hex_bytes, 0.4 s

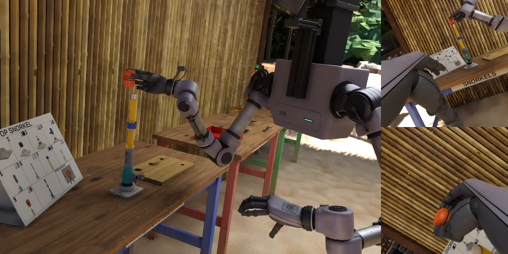R -206 125 1323, -82 -12 -56, -56 -5 83, 36, tips 15 20 124, 23 71 126, 5 71 125, -12 43 55, -28 40 51. L 252 466 940, -49 75 44, 75 62 -21, 96, tips 15 12 123, 26 -105 124, 5 -106 125, -16 -106 122, -40 -102 103. Base. Camera 587, 2 22 97, 99 -11 0

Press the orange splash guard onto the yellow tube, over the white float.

7906F177E7A78DC81AC8380C7FD7FF800800800800800800800800800800800800800800800800800800000800800800800800800800800800800800800800800800800800800
